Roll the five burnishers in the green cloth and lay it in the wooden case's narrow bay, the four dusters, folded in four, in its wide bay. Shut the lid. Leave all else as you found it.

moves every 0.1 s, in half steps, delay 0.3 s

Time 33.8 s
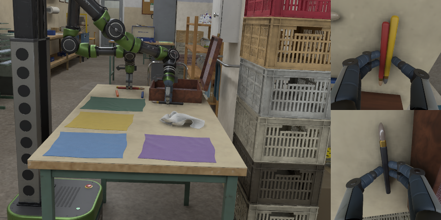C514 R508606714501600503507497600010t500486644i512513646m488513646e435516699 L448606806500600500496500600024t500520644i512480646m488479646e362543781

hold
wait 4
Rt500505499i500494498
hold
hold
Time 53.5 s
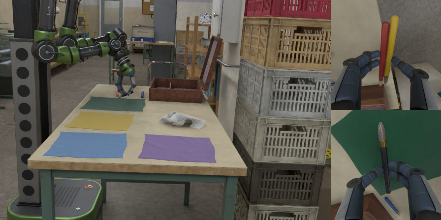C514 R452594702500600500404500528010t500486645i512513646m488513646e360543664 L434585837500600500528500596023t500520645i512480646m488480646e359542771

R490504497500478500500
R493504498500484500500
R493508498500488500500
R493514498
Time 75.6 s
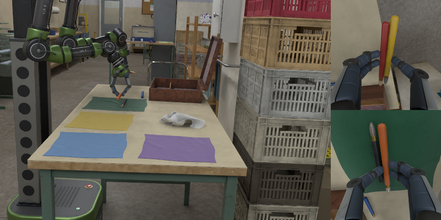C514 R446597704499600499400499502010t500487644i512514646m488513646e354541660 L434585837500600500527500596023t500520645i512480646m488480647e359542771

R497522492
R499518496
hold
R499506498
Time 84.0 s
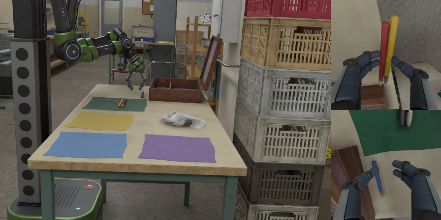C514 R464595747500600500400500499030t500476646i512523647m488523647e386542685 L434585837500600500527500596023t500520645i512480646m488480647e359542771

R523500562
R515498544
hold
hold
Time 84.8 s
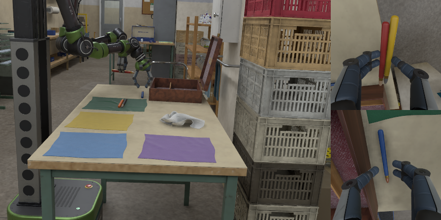C514 R470595762500600500400500499030t500476646i512523647m488523647e395538697 L434585837500600500527500596023t500520645i512480646m488480647e359542771

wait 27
R497500499
R497504503501498496500
R498506505499498492500
R496508508501498489500t500501500m500499500
R496510508501498489500
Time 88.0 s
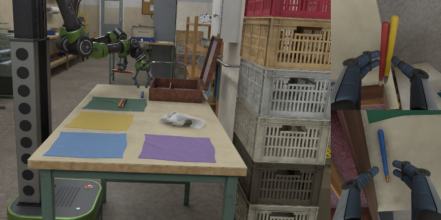C514 R470595763500600501400500498030t500476646i512523647m488523647e395538697 L434585837500600500527500596023t500520645i512480646m488480647e359542771

R494512508501498489500
R496512508501498489500
R496512506501500489500i500499500
R496510506501500489500
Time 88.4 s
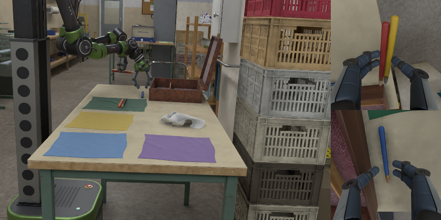C514 R470597764506600501400506497029t500477646i512523647m488522647e394538697 L434585837500600500527500596023t500520645i512480646m488480647e359542771

R494510508501500491500
R496512508499498492500
R496512506499498492500
R498512505
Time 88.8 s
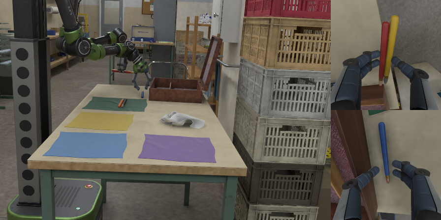C514 R470599766511599501401511497028t500477645i512522647m488522647e393538697 L434585837500600500527500596023t500520645i512480646m488480647e359542771

R497512503501500496500
R498514501
R497514499501500497500
R497514499
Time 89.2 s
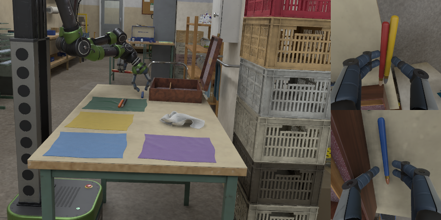C514 R470601767515599500401515496028t500477645i512522647m488522647e392538697 L434585837500600500527500596023t500520645i512480646m488480647e359542771

R497514497
R497512499
R497510499
hold
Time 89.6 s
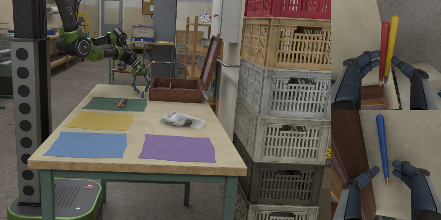C514 R470604767516599501401516496028t500477645i512522647m488522647e392538697 L434585837500600500527500596023t500520645i512480646m488480647e359542771

Rt500501500
hold
hold
hold
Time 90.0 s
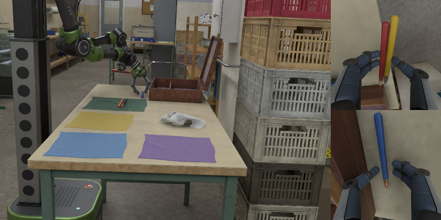C514 R469605767516599501401516496027t500477645i512522647m488522647e392538697 L434585837500600500527500596023t500520645i512480646m488480647e359542771

hold
R497500497499500504500i500499500m500499500
R497500497501500508500t500501500
R497500497500500513500t500504499i500497499m500497499
R497500499501500515500t500508498i500495499m500494499
R497500497499500515500t500510497i500492498m500492498
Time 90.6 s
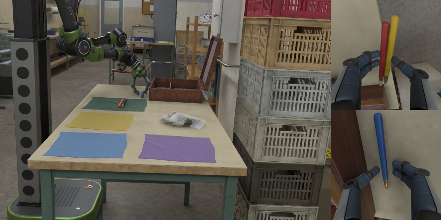C514 R469605767514599501401514496026t500478645i512521646m488522647e393538697 L434585837500600500527500596023t500520645i512480646m488480647e359542771

R495500498499500515500t500506498i500495499m500495499
R495500498499502515500t500495502i500502501m500502501
R496500499500500513500t500492503
Rm500504501
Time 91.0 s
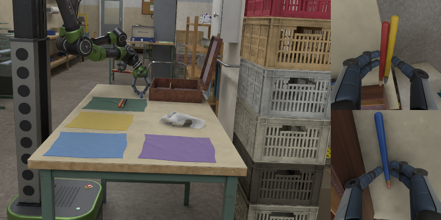C514 R469605767506600500400506496012t500486643i512515645m488516645e395537699 L434585837500600500527500596023t500520645i512480646m488480647e359542771

R497500497500500506500t500496501m500502501
Rm500501500
Rt500501500
Rt500505498i500498499m500497499
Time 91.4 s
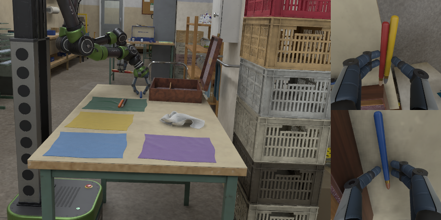C514 R468606767501600500400501496022t500479646i512519646m488519647e396537700 L434585837500600500527500596023t500520645i512480646m488480647e359542771

Rt500509497i500495498m500494498
hold
Rt500508497i500494498m500494498
Rt500506498i500495499m500495499
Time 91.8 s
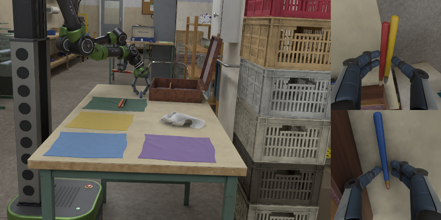C514 R468606767500600500400500496017t500483645i512517646m488517646e396537700 L434585837500600500527500596023t500520645i512480646m488480647e359542771

Ri500495499
Rt500505498i500495499m500494498
Rt500506498i500494499m500494498
hold
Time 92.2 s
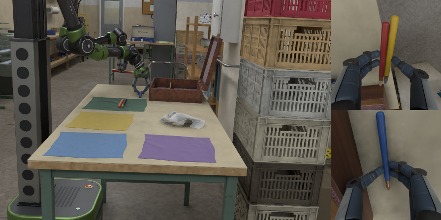C514 R468606766499600500400499497010t500487643i512515645m488515645e396537700 L434585837500600500527500596023t500520645i512480646m488480647e359542771

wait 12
R497492497
R494484496
R492474494
R489468491i500494497
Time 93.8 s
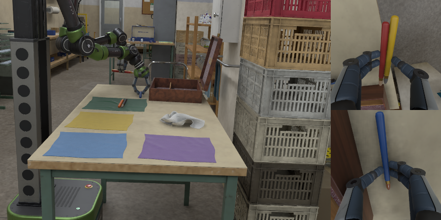C514 R468606767499600500400499497010t500487644i512514646m488514645e396537700 L434585837500600500527500596023t500520645i512480646m488480647e359542771

R488466489
R487466487
R487470486
R486476484
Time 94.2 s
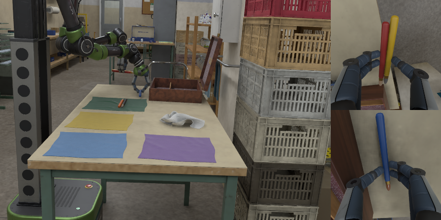C514 R467602766499600500400499497010t500487644i512514645m488514645e395537698 L434585837500600500527500596023t500520645i512480646m488480647e359542771

R484484478
R486490471
R486494458500502500500
R483496444
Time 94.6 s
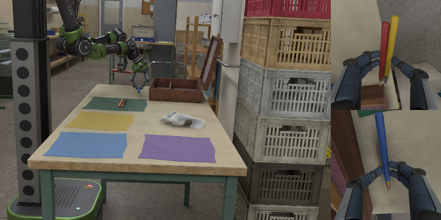C514 R465597764499600500400499497010t500487644i512514645m488514645e393539696 L434585837500600500527500596023t500520645i512480646m488480647e359542771

R482496430
R482496417499502498500
R482496409
R483498402499504498500
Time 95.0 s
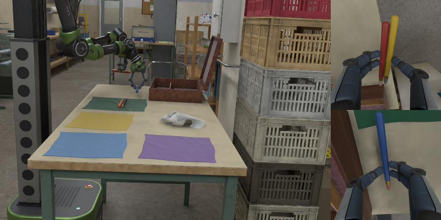C514 R463597757499600500400499497010t500487644i512514645m488514645e389541690 L434585837500600500527500596023t500520645i512480646m488480647e359542771

R482498398
R483498394500504500500
R483498394
R483498396500504500500
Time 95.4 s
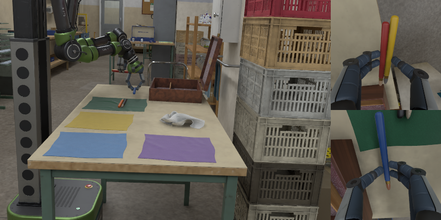C514 R460596743500600500400500499010t500487644i512514645m488514645e381543680 L434585837500600500527500596023t500520645i512480646m488480647e359542771

R485498401
R487498405
R488498415497502499500
R489498425
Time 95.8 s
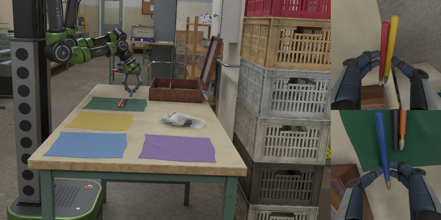C514 R458596726500600501400500500010t500487644i512514645m488514645e372544671 L434585837500600500527500596023t500520645i512480646m488480647e359542771

R490498440
R491500455500502500500
R495502468
R494506477
